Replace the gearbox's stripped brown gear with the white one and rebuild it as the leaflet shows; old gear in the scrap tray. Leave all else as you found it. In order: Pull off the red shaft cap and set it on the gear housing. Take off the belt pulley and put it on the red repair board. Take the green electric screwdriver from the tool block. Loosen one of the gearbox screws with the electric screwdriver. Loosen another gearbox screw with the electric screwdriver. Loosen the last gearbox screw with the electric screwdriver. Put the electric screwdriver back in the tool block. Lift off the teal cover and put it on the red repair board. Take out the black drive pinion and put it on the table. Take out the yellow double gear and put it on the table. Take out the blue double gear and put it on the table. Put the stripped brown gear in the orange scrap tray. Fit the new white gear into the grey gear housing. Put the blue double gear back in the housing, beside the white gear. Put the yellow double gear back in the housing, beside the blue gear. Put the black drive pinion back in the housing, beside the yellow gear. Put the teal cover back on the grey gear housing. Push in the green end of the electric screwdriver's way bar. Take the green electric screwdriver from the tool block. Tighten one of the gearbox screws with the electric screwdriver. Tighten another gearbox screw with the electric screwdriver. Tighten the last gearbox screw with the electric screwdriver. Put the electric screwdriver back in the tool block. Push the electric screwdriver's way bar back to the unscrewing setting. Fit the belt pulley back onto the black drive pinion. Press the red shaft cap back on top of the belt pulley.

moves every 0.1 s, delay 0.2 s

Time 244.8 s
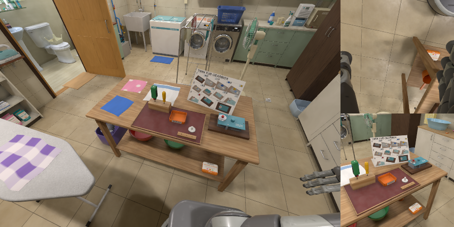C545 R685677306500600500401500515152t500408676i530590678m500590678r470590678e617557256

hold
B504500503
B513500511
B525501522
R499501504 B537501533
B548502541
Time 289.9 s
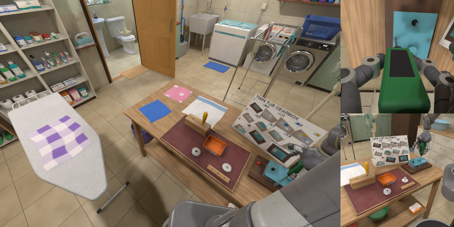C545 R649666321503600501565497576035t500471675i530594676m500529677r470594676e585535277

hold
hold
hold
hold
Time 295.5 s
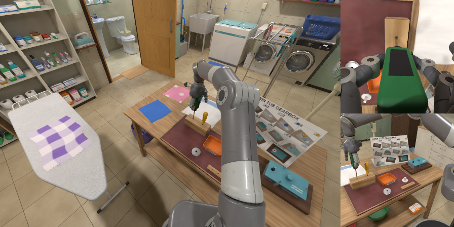C545 R543666435502600501565497576035t500471675i530594676m500529678r470594676e552570339

R500520500
R500522500
R500522500
R500519500501500499500
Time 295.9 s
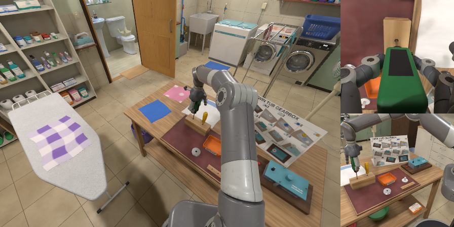C545 R544674435502600501565497576035t500471675i530594676m500529678r470594676e552573341

R500511500
R500505499t500517494m500474491
R500502500t500506499m500491498
R500501500t500499500m500501500
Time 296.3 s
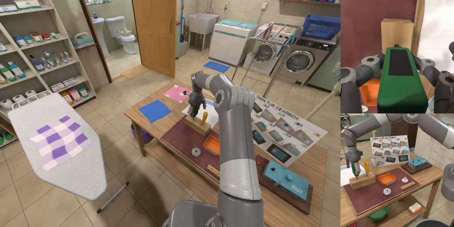C545 R544682435503600502565497576035t500471675i530594676m500529678r470594676e552576342

R500501500t500498500m500502500
Rt500497500m500503500
Rt500496500m500503500
Rt500488500i500514492m500509500r500515492
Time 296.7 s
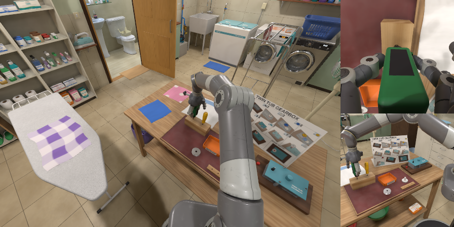C545 R544683435503600502565496576040t500468676i530594676m500532678r470594676e552576343

Ri500520489m500508500r500520489
Rt500492500i500520488r500522486
Rt500497500i500514490r500517488
Ri500512491r500512491
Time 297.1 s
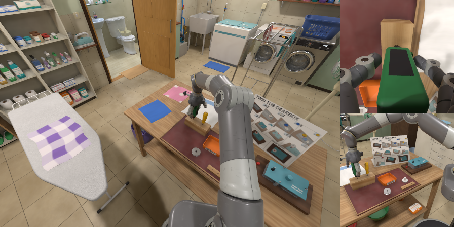C545 R544683435503600502565496576057t500459676i530609669m500539678r470609669e552576343

R500498500
R500490500r500503497
R500480500i500502498r500501499
R500471499e503490494
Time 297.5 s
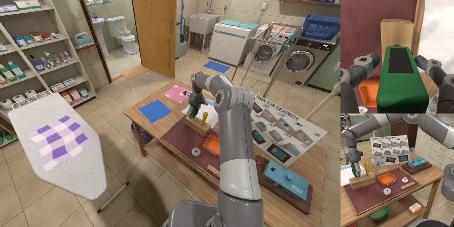C545 R544682435503600502565496576059t500458676i530623658m500540678r470624658e552576342

R500465499e502488493
R501464500
R500464500
R500465499
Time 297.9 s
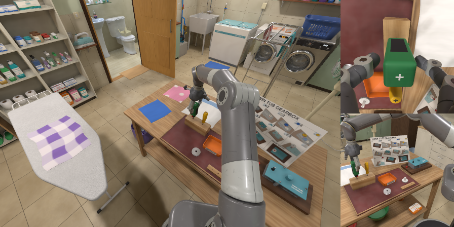C545 R543669435503600503565496576060t500458676i530624657m500541678r470625657e553571340

R502465498t500504500m500496500
R510473490t500505500m500495500
R520483481499499500500m500495500
R530497472499498501500t500505500m500495500
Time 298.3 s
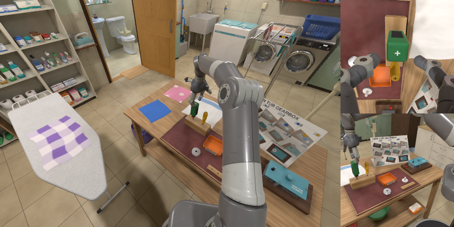C545 R544654434503600503565496576057t500459676i530624657m500539678r470625657e552566336

R536508466500497501500t500505500m500495500
R539513464500497500500t500503500m500496499
R539512463500497500500t500511498i500495504m500484496r500496504
R538512463499497500500t500503499i500500501m500496499r500499500
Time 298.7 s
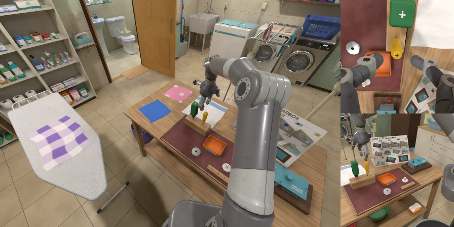C545 R558654421503600503562496579046t500464676i530624657m500533678r470625657e559555327

R539512464499498500500t500509498i500495504m500488497r500496503e519486478
R539513464499498500500t500497501i500503498m500507502r500502498e519488478
R539513464500497500500
R538512464500497500500
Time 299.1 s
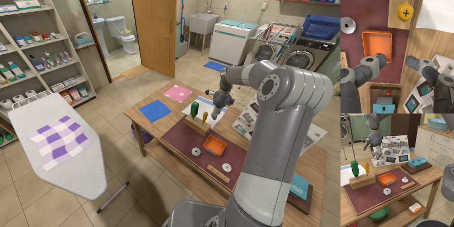C545 R576659405503600503559496581029t500471674i530622659m500523676r470621659e567548316

R538512464499498500500
R539512463499498500500
R539513463500497500500
R539512464500497500500
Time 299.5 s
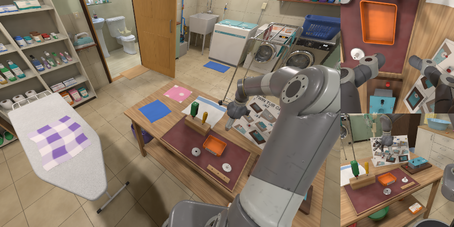C545 R593665390502600503555497583041t500467676i530625657m500531678r470624657e574543307

R538512464500497500500
R538513464500498500500
R539513464500498500500
R539512464499497500500
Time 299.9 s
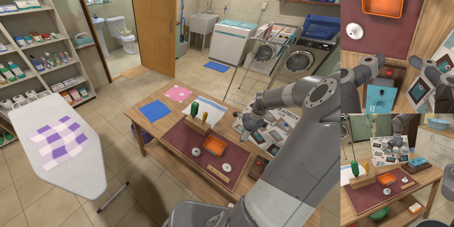C545 R610671374502600503551496586041t500467676i530625657m500531678r470624657e580541299

R539512464499497500500e519503484
R538513464500498500500e520504483
R538513463500498500500
R539513464500497499500
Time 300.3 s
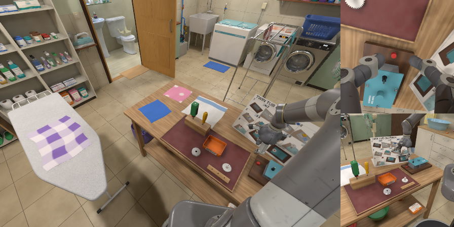C545 R627676358502600503547497588041t500467676i530625657m500531678r470624657e587542292

R539513464500497499500
R538512464500497500500
R538512464500498500500
R536512466500498500500
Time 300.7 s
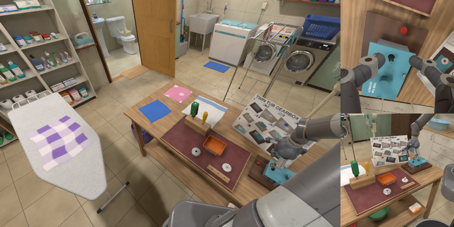C545 R642681344502600503544496590041t500467676i530625657m500531678r470624657e596544286

R532511469500498500500
R525508476
R517505484500499499500
R508502493
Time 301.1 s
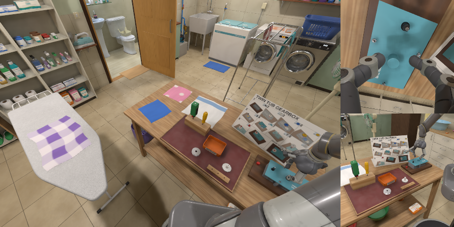C545 R660687328501600504540496591041t500467676i530625657m500531678r470624657e605548279

R502501498
hold
hold
R500505501
R500511502499500500500
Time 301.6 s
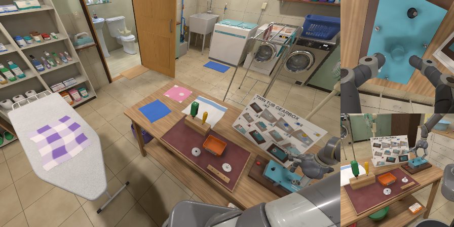C545 R663688325501600504540496592041t500467676i530625657m500531678r470624657e607550277

R500513502
R500512501
R500509499
R501506499t500504500m500497500
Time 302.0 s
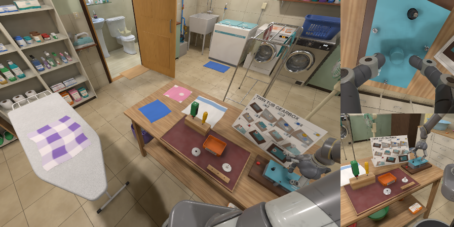C545 R663691326501600503540497592041t500467676i530625657m500531678r470624657e609552279

R500503500t500512500m500489500
R500502500m500489500
Rt500502499m500496499
Rt500511496i500497503m500483494r500496504
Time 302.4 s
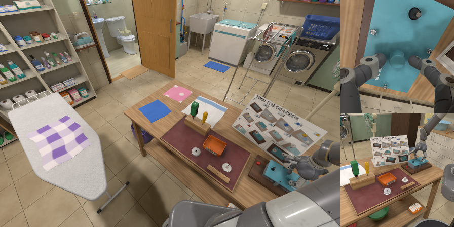C545 R663695325501600503540497592035t500470676i530625657m500528678r470624657e610554280

Rt500521491i500494505m500467485r500493506
Rt500529487i500491508m500458478
R500499500t500529487i500492506m500459478r500492506
R499497501499500499500t500529487i500492506r500492506
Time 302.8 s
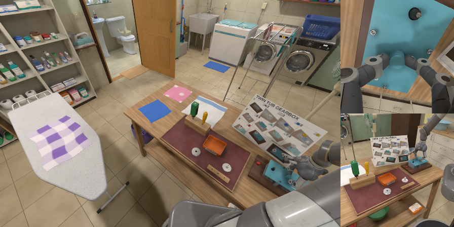C545 R663695325501600503540497592022t500476675i530623659m500521677r470622660e610554280

R499495501498500497500i500492506r500492506
R499494501497500497500i500492505m500459477r500492505
R499495501498500497500i500492505r500492505
R499496501499500498500i500494504m500459478r500493504
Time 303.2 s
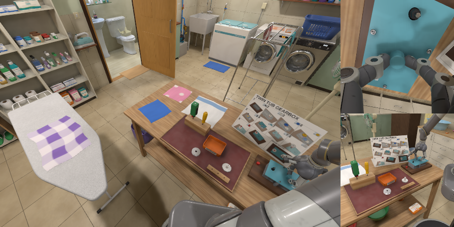C545 R663694326504600501539497592020t500477675i530613667m500521677r470612667e609553281

R499496500i500493504r500492504
R500496499500500501500
R501497499501500502500t500528487i500497501r500494503
R501497500502500502500i500497501r500494503
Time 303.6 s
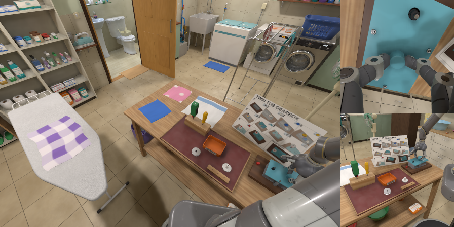C545 R663693326506600499539498592020t500477675i530605672m500521677r470603672e607551283

R501497500502500502500i500497501
R500497499502500502500i500496502
R500497499502500502500i500495502
hold
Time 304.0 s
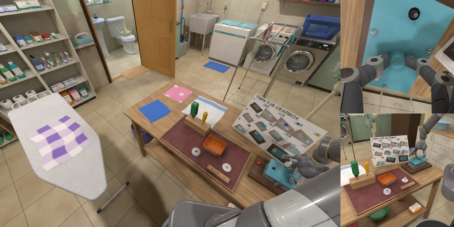C545 R663691326503600501539497592020t500477675i530599674m500521677r470596676e608551281

hold
hold
R500490500
R500479500e493491492
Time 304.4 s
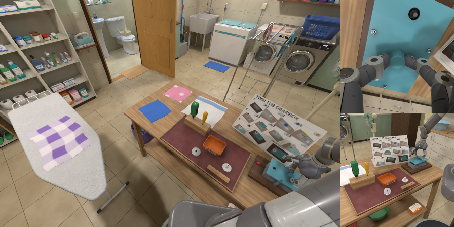C545 R663691326502600503539496592020t500477675i530595676m500521677r470595676e608551279

R499471500
R497468501500501500500
R489470505500504501500
R479477509500506501500
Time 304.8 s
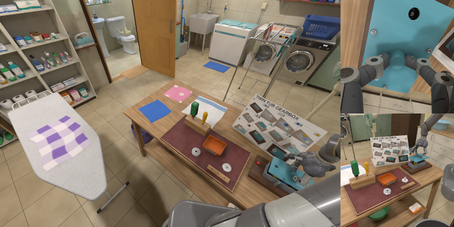C545 R663683326502600503539496592020t500477675i530594676m500521677r470595676e605548277

R467489515500510500500
R458499520499513500500
R454505521499514500500
R453506521500514501500
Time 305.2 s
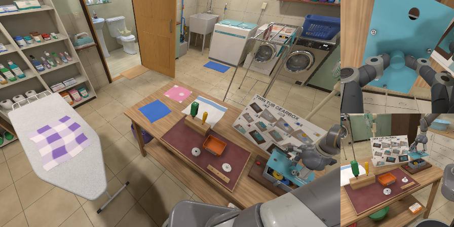C545 R654674330502600503548496587020t500477675i530594676m500521677r470595676e596541277

R453506521500514501500
R453507521500514500500
R452507521500514500500
R452506521500514501500
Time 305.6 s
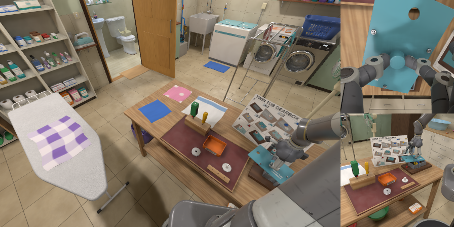C545 R634676339502600502566497575020t500477675i530594676m500521677r470595676e586538284

R453506521500514501500
R453506521500514500500e484499514
R453507521500515500500e484500514
R453507521501515501500e483501516
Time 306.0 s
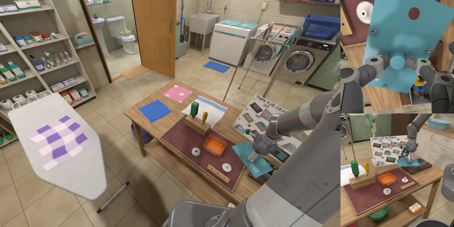C545 R612679348502600501581497559020t500477675i530594676m500521677r470595676e578536290

R453506521501514501500e482502517
R453506521500514500500e481503517
R453507521500514500500e481504518
R453507521500514500500e480505519
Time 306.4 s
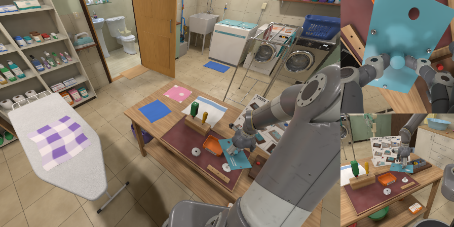C545 R592683357503600501592497539020t500477675i530594676m500521677r470595676e570536297

R453506521500514500500e479506518
R453506521501514501500
R453506521501515501500
R454507521500515500500
